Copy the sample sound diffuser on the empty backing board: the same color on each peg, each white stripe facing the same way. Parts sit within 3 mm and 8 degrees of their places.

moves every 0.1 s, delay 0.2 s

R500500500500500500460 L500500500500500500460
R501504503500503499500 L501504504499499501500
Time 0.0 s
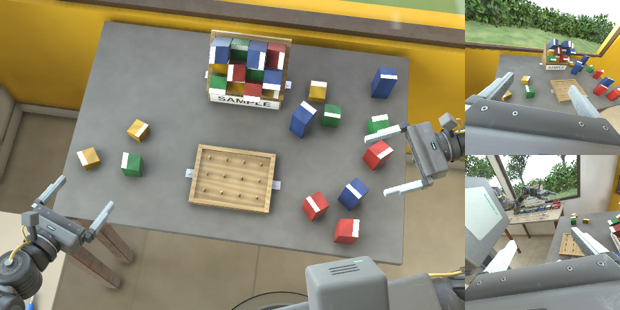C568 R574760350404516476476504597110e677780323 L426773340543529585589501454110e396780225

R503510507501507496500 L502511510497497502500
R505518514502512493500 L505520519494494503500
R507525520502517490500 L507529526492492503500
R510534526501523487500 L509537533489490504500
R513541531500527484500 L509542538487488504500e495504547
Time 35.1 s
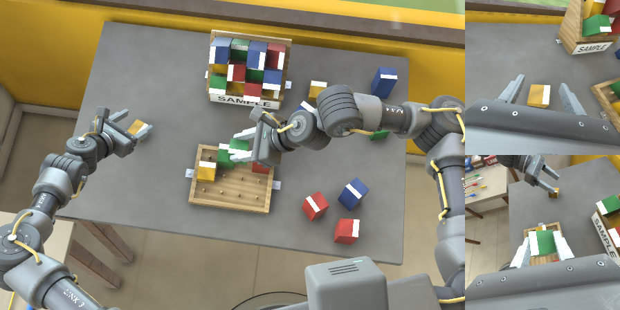C568 R500795372430571510515500599043e608759372 L439824405547556568582500443070e401755301

R469535479
R481534488
R493528495
R498519499
R501509501
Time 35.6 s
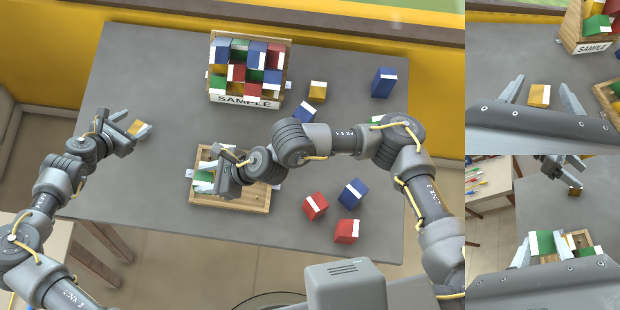C568 R481812359430571510514500599043e589771367 L439824405547556568582500443070e401755301

hold
R501500500
hold
hold
R500501501500499500500
R500503502
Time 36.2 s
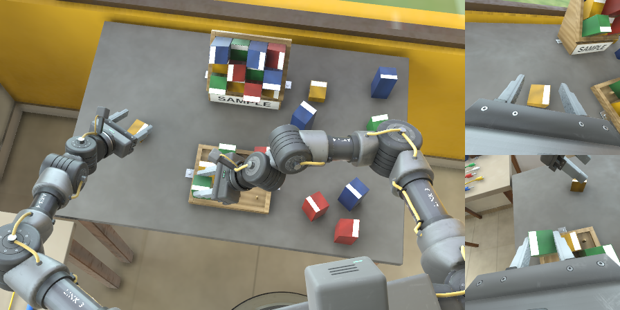C568 R481817358430571510514500599043e590774366 L439824405547556568582500443070e401755301

R501505503
R501505503
R501505503
R500505503
R501505503
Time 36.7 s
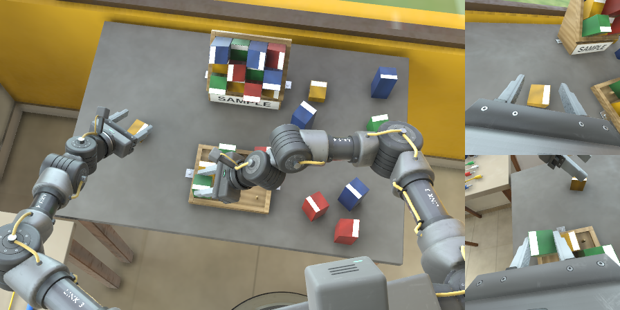C568 R481819360430571509513500599043e590775365 L439824405547556568582500443070e401755301

R501505502
R501506501
R500507500
R500507500
R500506500
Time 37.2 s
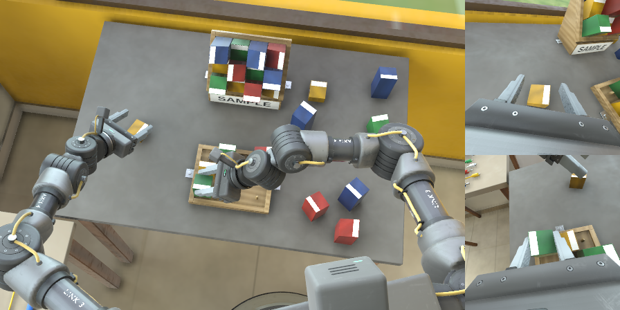C568 R481821361430571509513500599043e591777365 L439824405547556568582500443070e401755301

R500506500501499501500
R500506500
R501506500
R500506500
R500505500
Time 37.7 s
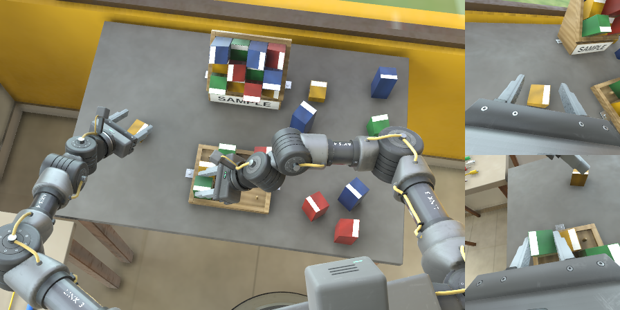C568 R481825361429570509512499599043e592779364 L439824405547556568582500443070e401755301

hold
hold
R500500500
hold
hold
hold
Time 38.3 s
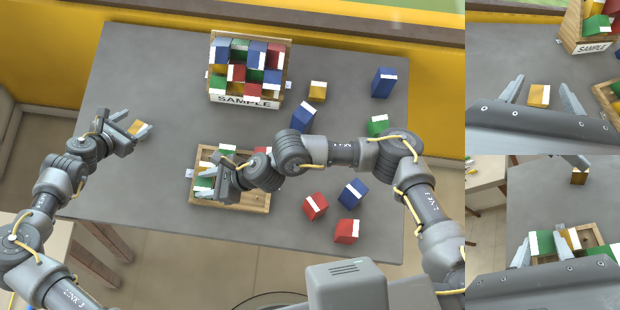C568 R481825361429570509513500599043e592780363 L439824405547556568582500443070e401755301

R500500500500500500513 L500499500498500501500
L500500500496500503500
L500499500494500504500
L500500499492500505500
L500499499492500505500
R500498500 L500499499492500506500
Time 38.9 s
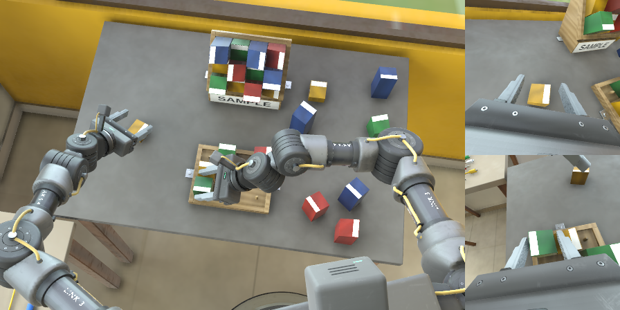C568 R481826361430570509513500599056e592780363 L439824405545560566582500443070e401753303

R500492500 L500499499494500504500
R501483500 L500499499496500503500
R501470500
R505461501500500499514
R519462509500500498500
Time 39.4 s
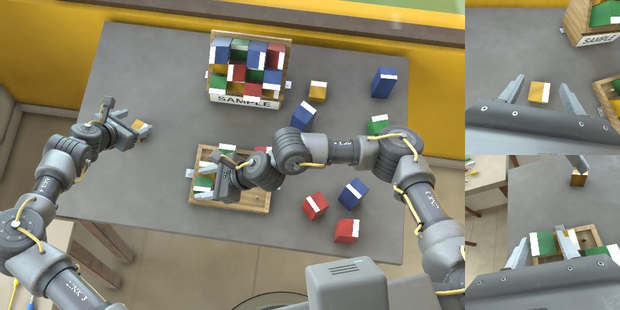C568 R481823361429570509513500599056e592778364 L439824405540570559583500444070e403748307

R536471518499500497500
R550481525499500497500
R554488527499500497500
R554493527499500497500
R553493528499500496500
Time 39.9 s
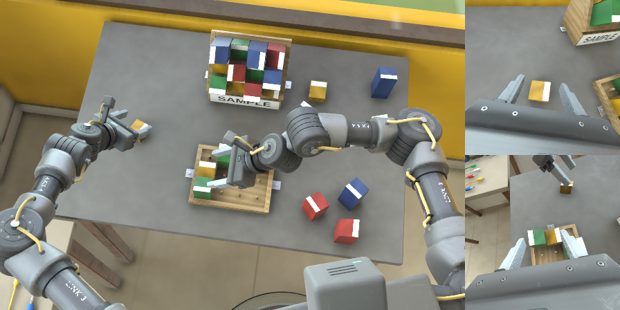C568 R492808367432572509513500599070e600766370 L439824405540571558583500444070e404747307

R552494529499500496500
R551494533500500496500 L500500500
R549494536500500496500
R547494538499500496500
R544494541499500496500
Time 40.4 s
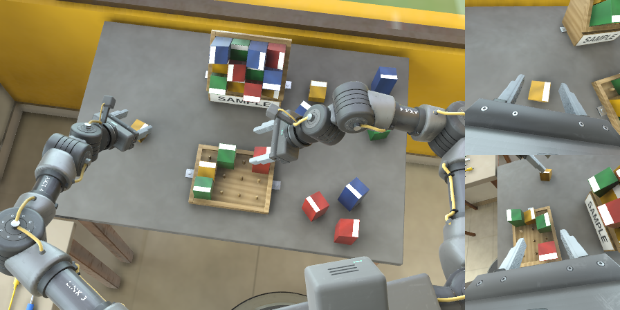C568 R517804381436576509513500599070e622760370 L439824405540571558583500444070e404747307

R541494543499500497500
R538494546500500497500
R537494548500500496500
R534495549500500496500
R532497550499500496500
